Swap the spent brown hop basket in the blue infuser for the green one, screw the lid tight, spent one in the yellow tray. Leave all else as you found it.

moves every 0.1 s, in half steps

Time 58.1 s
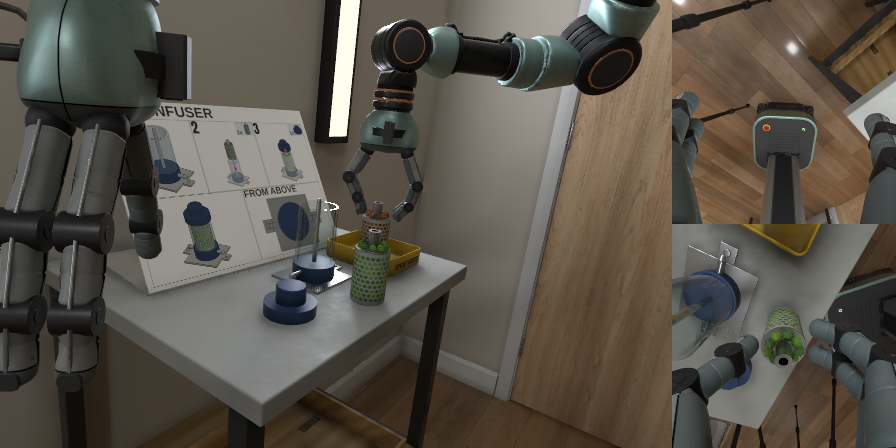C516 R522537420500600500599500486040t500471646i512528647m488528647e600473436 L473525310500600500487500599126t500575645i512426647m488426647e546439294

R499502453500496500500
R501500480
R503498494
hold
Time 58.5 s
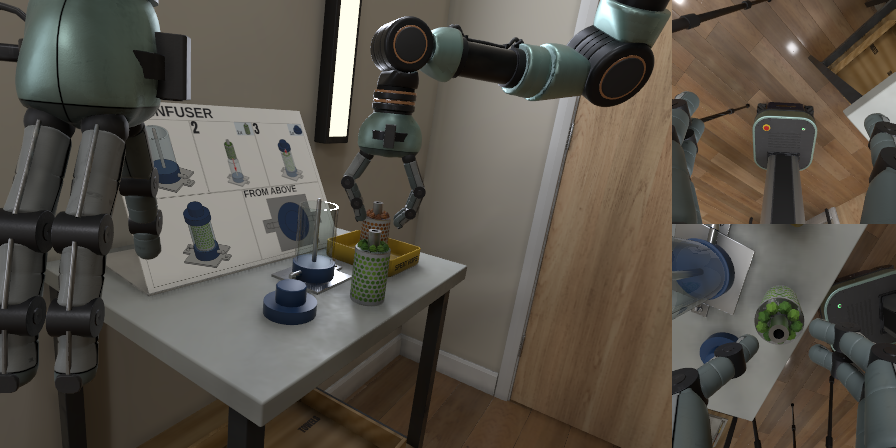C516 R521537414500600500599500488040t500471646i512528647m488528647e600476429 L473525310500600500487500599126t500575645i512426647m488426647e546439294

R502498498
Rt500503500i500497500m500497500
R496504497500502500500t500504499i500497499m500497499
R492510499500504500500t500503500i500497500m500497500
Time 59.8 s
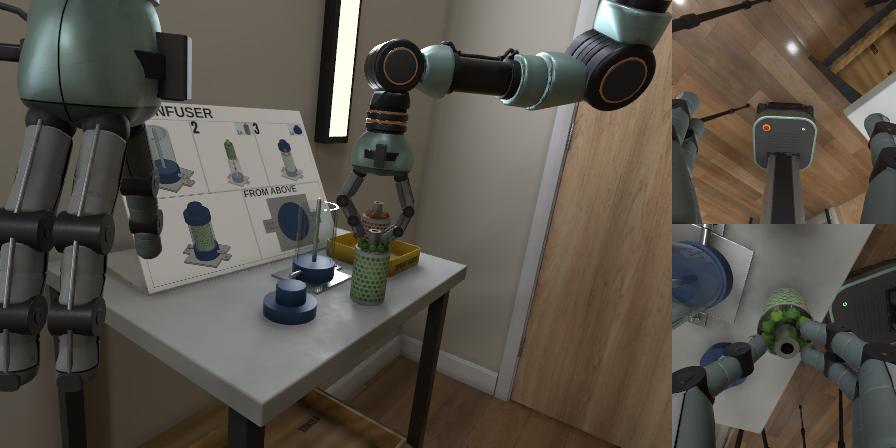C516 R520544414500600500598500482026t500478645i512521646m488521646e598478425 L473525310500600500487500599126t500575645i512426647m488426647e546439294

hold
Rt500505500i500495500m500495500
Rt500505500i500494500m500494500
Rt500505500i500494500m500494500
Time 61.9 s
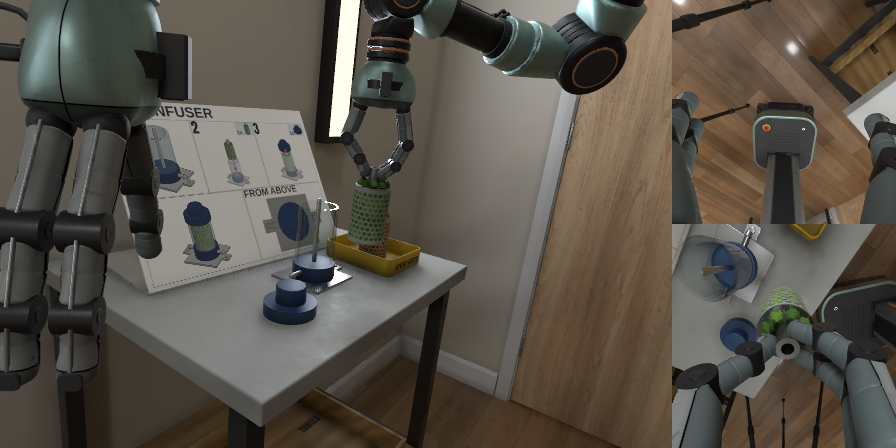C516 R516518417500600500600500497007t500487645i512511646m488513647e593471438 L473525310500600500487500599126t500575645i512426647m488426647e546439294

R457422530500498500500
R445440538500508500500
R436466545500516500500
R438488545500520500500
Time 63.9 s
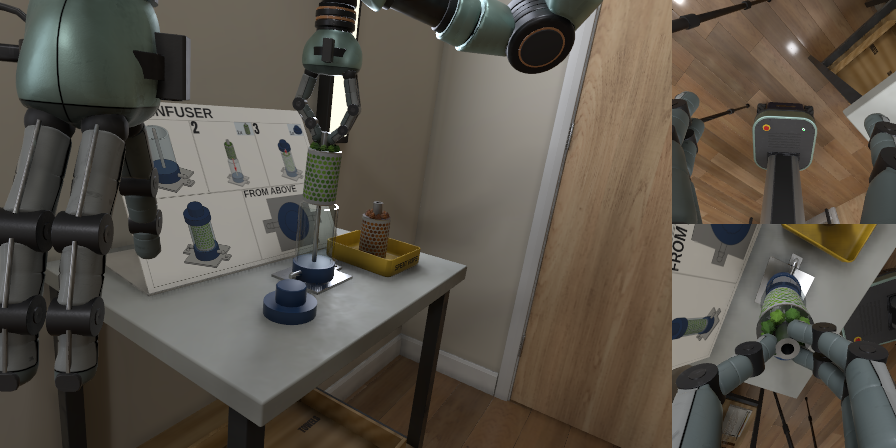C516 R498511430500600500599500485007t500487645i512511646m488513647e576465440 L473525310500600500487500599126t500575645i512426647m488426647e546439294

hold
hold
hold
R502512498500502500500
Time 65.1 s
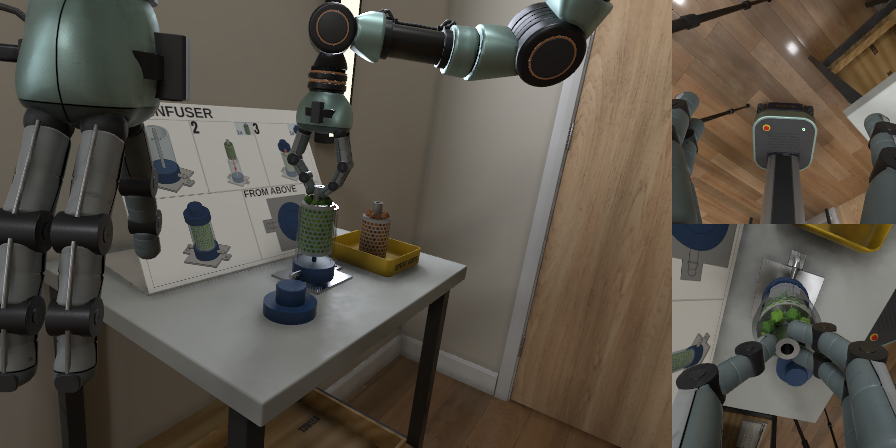C516 R497534430500600500596500472007t500487645i512511646m488513647e577471431 L473525310500600500487500599126t500575645i512426647m488426647e546439294

R504522499502506500500
R502508498
hold
hold
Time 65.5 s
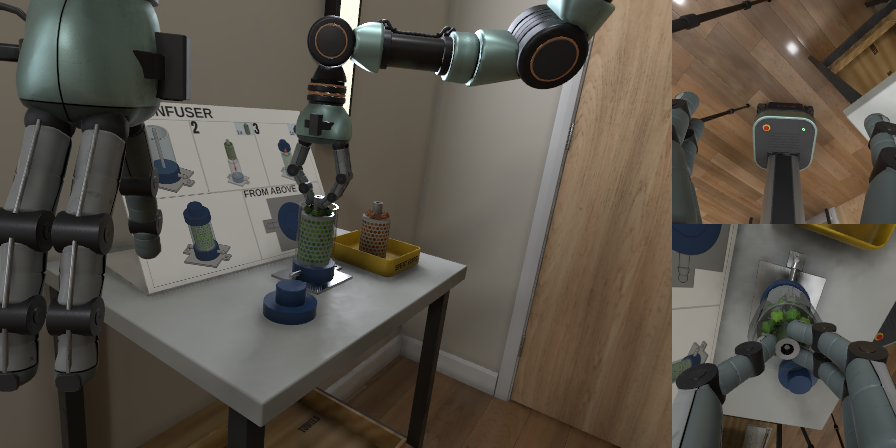C516 R497537430500600500595500469007t500487645i512511646m488513647e577472430 L473525310500600500487500599126t500575645i512426647m488426647e546439294

hold
R502500498500498500500t500507497i500496498m500493497
R502498498t500500501i500499500m500499500
Rt500499500i500502500m500502500
R502494498i500501500m500501500
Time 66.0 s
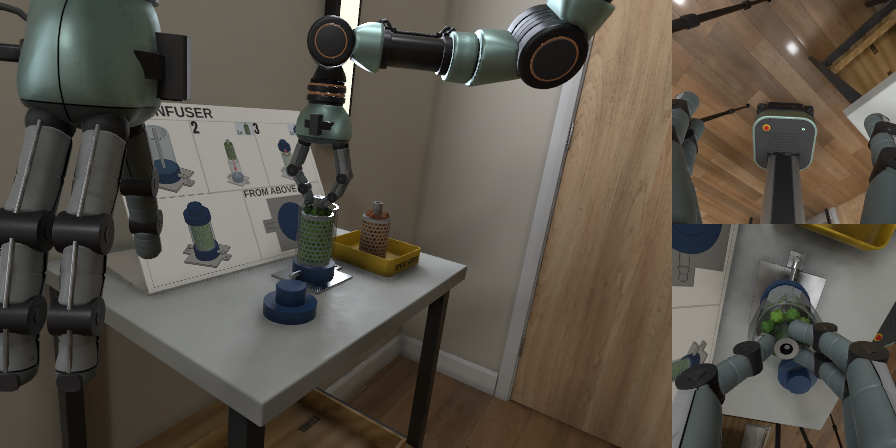C516 R497537431501600500595500470011t500485646i512512646m488514647e577472430 L473525310500600500487500599126t500575645i512426647m488426647e546439294

R502484498t500499499i500502500m500502500
R502470498500498500500t500498500i500503500m500503500
R503456494500496500500t500487500i500514500m500512500
R502454488500494502500t500479500i500521500m500519500
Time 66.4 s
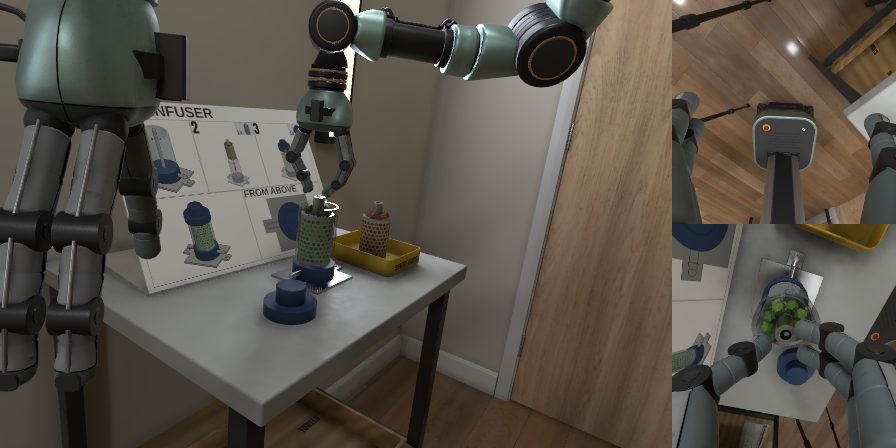C516 R497530430500600500596500472025t500478646i512520646m488521647e577471432 L473525310500600500487500599126t500575645i512426647m488426647e546439294

R498478471500500500500t500479500i500522500m500520500
R496510451500504500500t500487500
R491538428
R488552419
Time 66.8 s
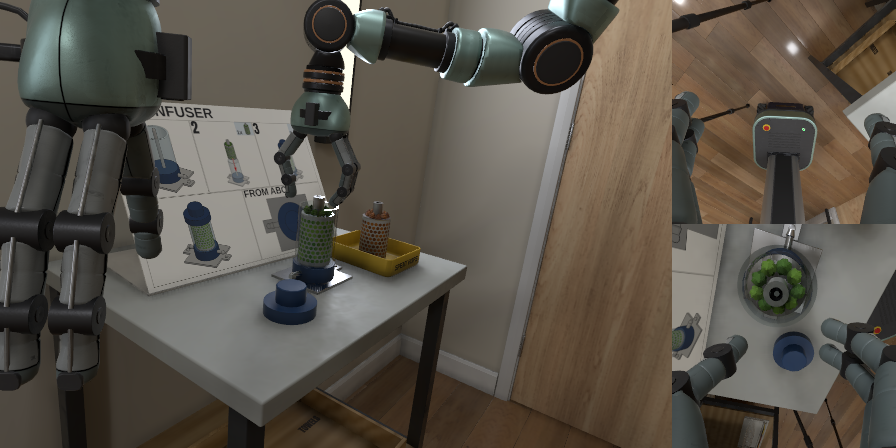C516 R495534419500600500596500471058t500462646i512537646m488537647e576474424 L473525310500600500487500599126t500575645i512426647m488426647e546439294

R488562419500494500500
R490568421500488500500
R492570424500484500500
R493564432500484502500
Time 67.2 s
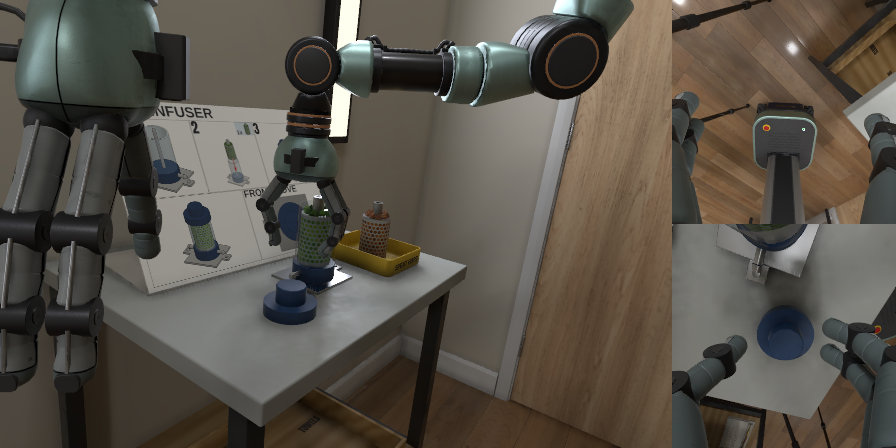C516 R493549403501600500598499479059t500461646i512538646m488538647e572477408 L473525310500600500487500599126t500575645i512426647m488426647e546439294

R494546448502490502500
R496530463502494500500
R499512482500496500500
hold
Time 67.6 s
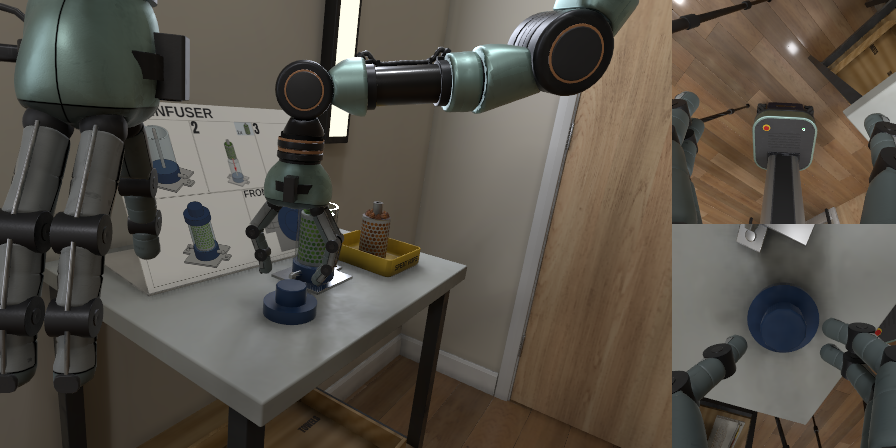C516 R492555396501600500599499484059t500461646i512538646m488538647e569477401 L473525310500600500487500599126t500575645i512426647m488426647e546439294

hold
hold
hold
hold
R500512500500502500500t500503499i500498500m500498499
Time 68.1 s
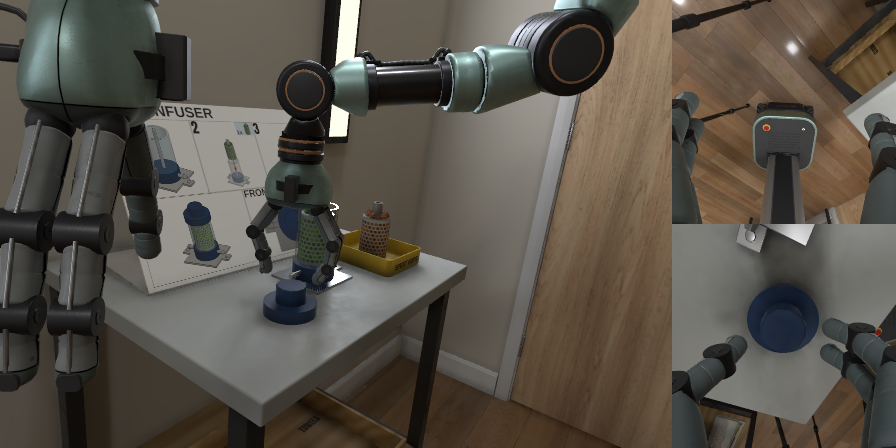C516 R492555397501600500599499484059t500461646i512538646m488538647e569477401 L473525310500600500487500599126t500575645i512426647m488426647e546439294

R500526502t500512498i500491499m500491498
R500532502500504502500t500503500i500498500m500497500
R502528500t500512498i500490499m500490499
R502516498t500496501i500501501m500502501
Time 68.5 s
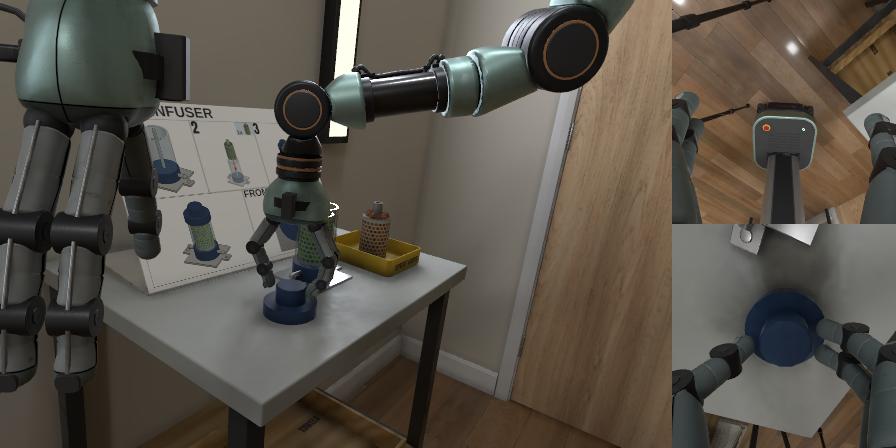C516 R491560397500600500598500482048t500468645i512533646m488533646e567476401 L473525310500600500487500599126t500575645i512426647m488426647e546439294

hold
R502498498
Rt500504500i500496500m500495500
Rt500509500i500492500m500492500
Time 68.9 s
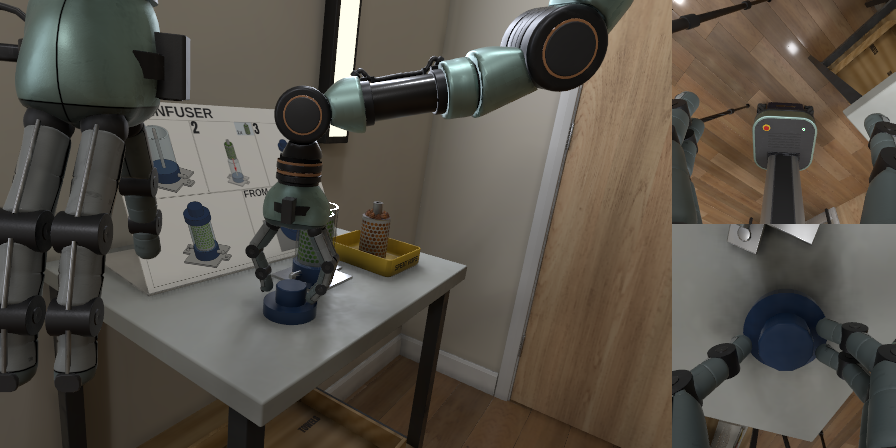C516 R491562397500600500598500481050t500466645i512533647m488533647e567476400 L473525310500600500487500599126t500575645i512426647m488426647e546439294

Rt500507499i500494499m500494499
Rt500502500i500497500m500497500
Ri500495500m500499500
Rt500508498i500494499m500494499
Rt500519494i500486496m500486496
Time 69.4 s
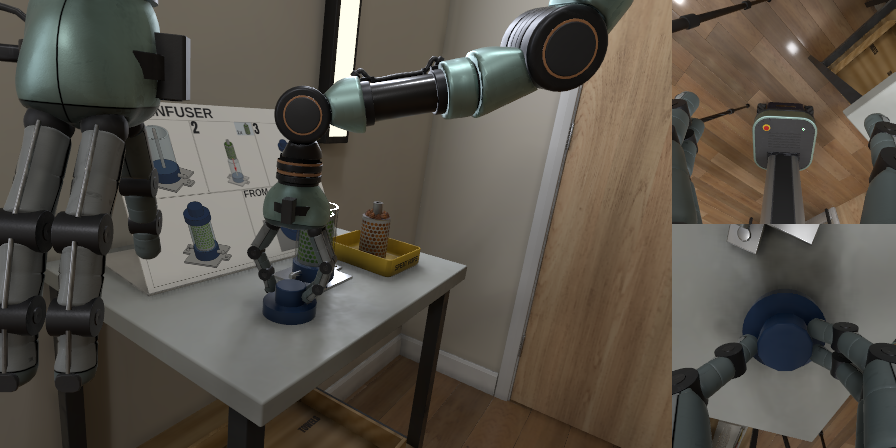C516 R491562397500600500598500481038t500472645i512526647m488527647e567476400 L473525310500600500487500599126t500575645i512426647m488426647e546439294

Rt500525491i500483494m500482494
Rt500519494i500487496m500485496
Rt500519494i500486496m500485496
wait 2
R502482498
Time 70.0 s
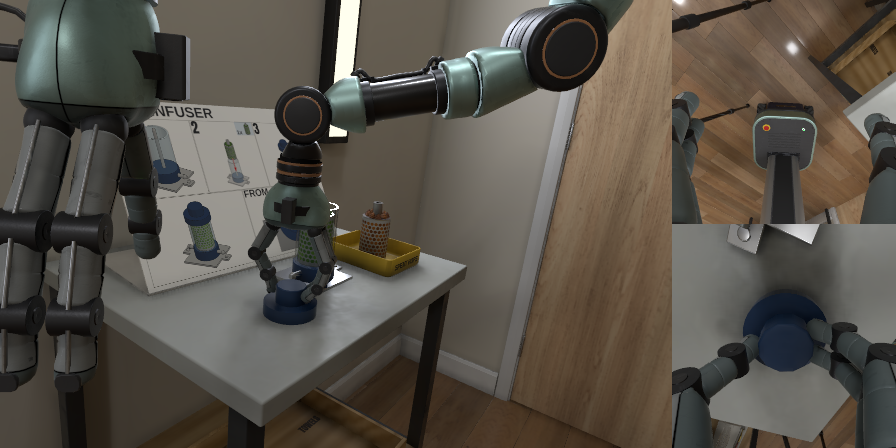C516 R491562397500600500598500481035t500474645i512525646m488526646e567476400 L473525310500600500487500599126t500575645i512426647m488426647e546439294

R502466500
R503440505500498500500
R506416511500496500500t500521493i500485496m500484496
R507404521500496500500t500523491i500482494m500481494
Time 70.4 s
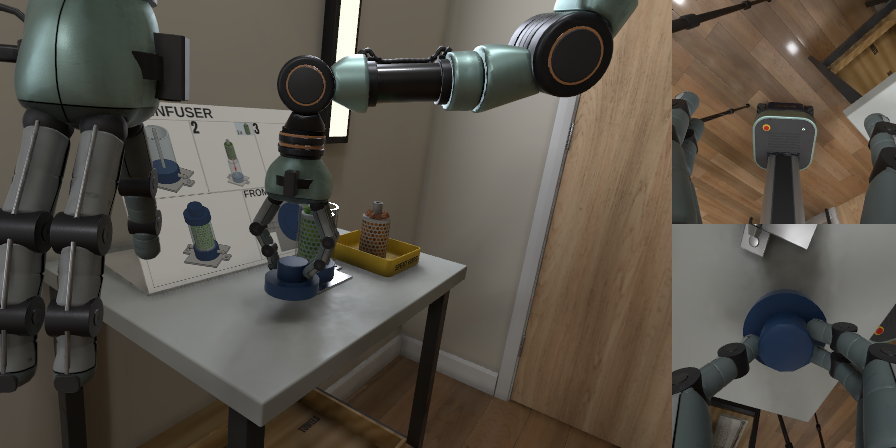C516 R491551398500600500598500483035t500474645i512525646m488526646e570478403 L473525310500600500487500599126t500575645i512426647m488426647e546439294

R509402530500496498500t500526490i500480494m500479494
R510406540500496498500t500527489i500479493m500478493
R511412548500496498500
R513424561500496500500t500526489
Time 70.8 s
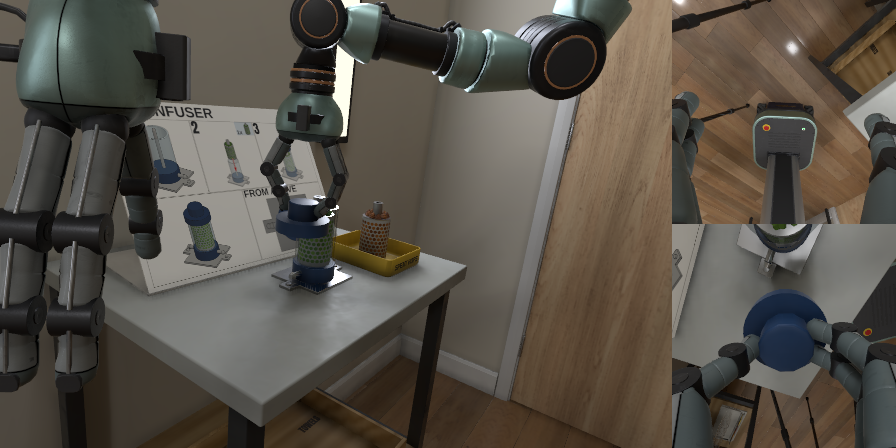C516 R493531406500600500599500486034t500475645i512525646m488526646e573477413 L473525310500600500487500599126t500575645i512426647m488426647e546439294

R514438575500496500500
R519462586
R519480588
R515500573500502500500
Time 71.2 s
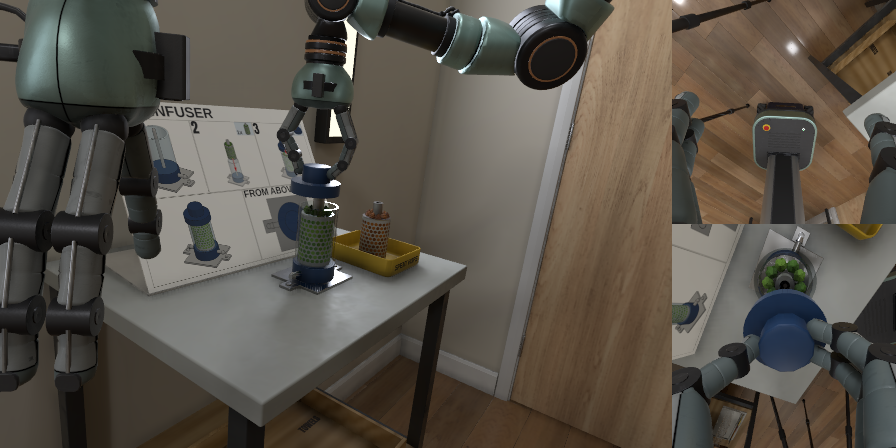C516 R496523423500600500599500487034t500475645i512525646m488526646e576471430 L473525310500600500487500599126t500575645i512426647m488426647e546439294

R512514551500504500500
R506522525500506500500
R503524507
R503516496
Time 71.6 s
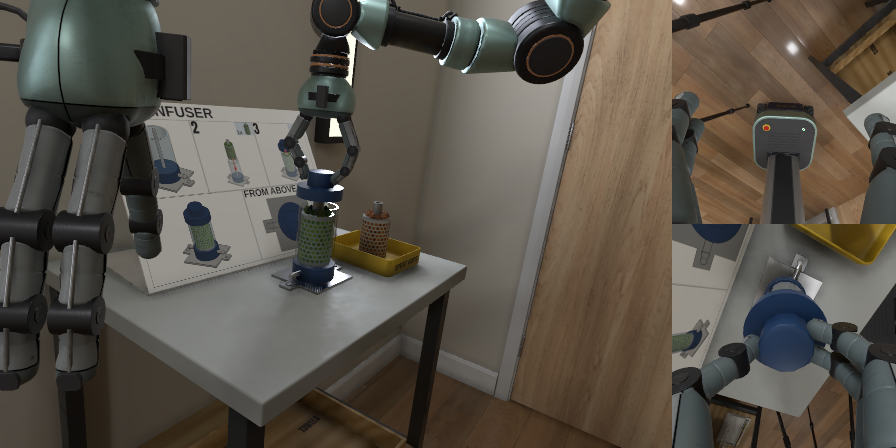C516 R497527431500600500599500484034t500475645i512525646m488526646e577470434 L473525310500600500487500599126t500575645i512426647m488426647e546439294

R502504498502502500500
hold
hold
R504498499
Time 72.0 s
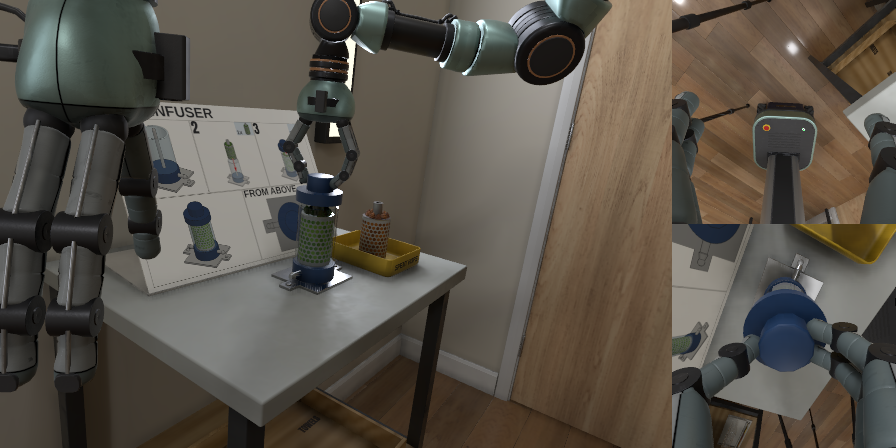C516 R497528431500600500599500483034t500475645i512525646m488526646e577470433 L473525310500600500487500599126t500575645i512426647m488426647e546439294

R505500497
R505504497
R503508496
R502510498500504500500
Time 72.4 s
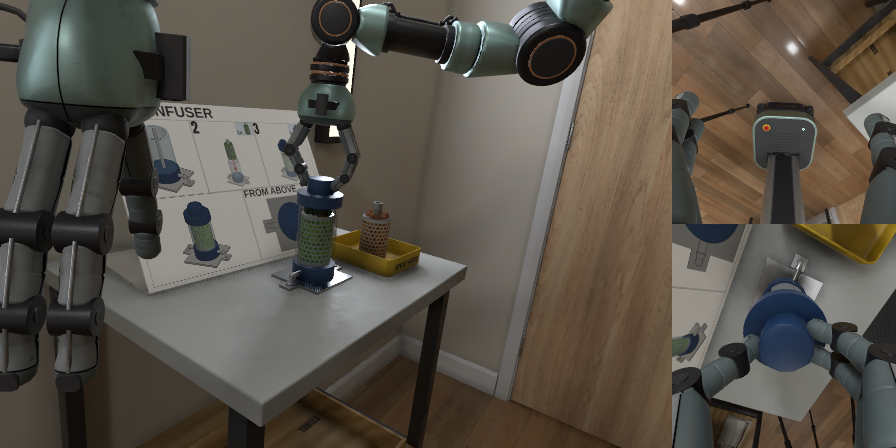C516 R497530430500600500599500483034t500475645i512525646m488526646e577470433 L473525310500600500487500599126t500575645i512426647m488426647e546439294

R502508498500510500500
R502502498500532500500
R504498499500558500500
R504500499500586502500
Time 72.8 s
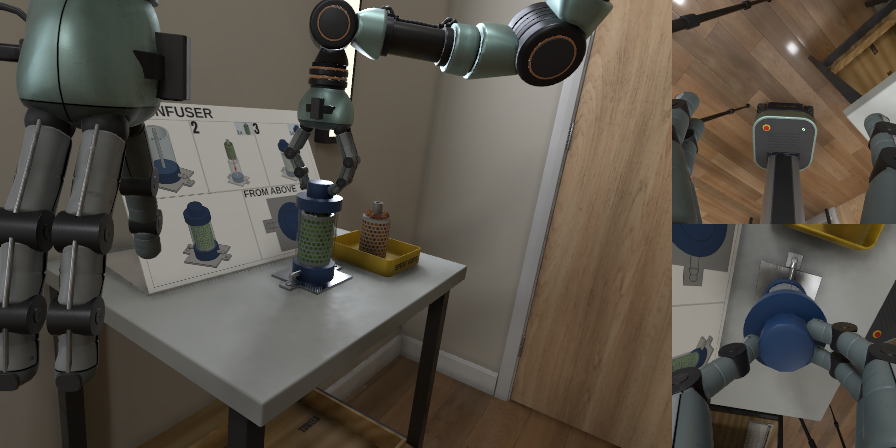C516 R497531431501600500595499468034t500475645i512525646m488526646e577470432 L473525310500600500487500599126t500575645i512426647m488426647e546439294

R503500496500606502500
R503498496500618500500
R503500496500620500500
R501500496500616500500
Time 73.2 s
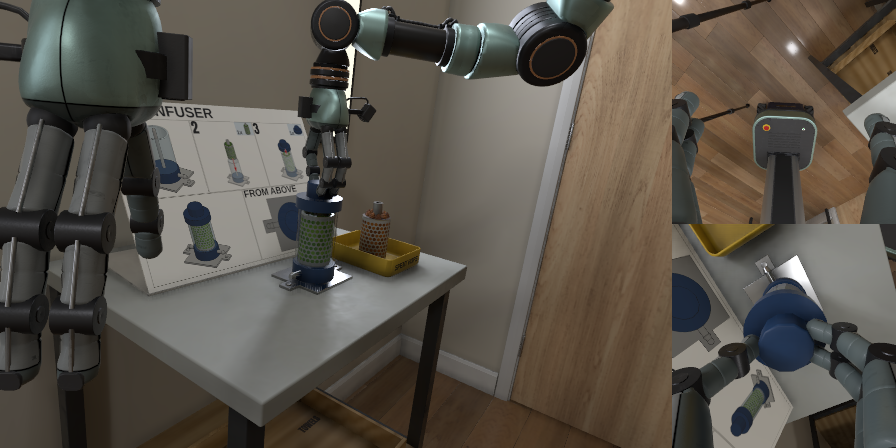C516 R498531431500600500537500407034t500475645i512525646m488526646e577470433 L473525310500600500487500599126t500575645i512426647m488426647e546439294

R501498496500616500500
R500498498500616500500
R498500498502620500500
R498500498502620500500
